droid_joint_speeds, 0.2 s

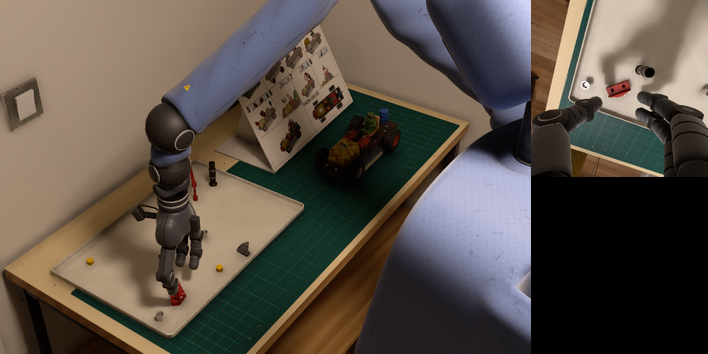R joints 106 6 -125 100 -54 10 -123, 705 87 74, 0 1 -100, 58 -82 -1, 56, tips 0 -40 177, 15 38 178, -15 39 178. Torso joints 783. Base. Camera -299 648 1151, 63 -50 -59, -62 -78 -1

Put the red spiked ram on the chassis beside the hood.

[0.05, -0.09, -0.13, -0.04, 0.13, 0.08, -0.63, 0.63, 0.000, 0.000, 0.000, 0.000, 0.000, 0.000, 0.000, 0.000, 0.000, -0.002, 0.000, 0.000, 0.00]
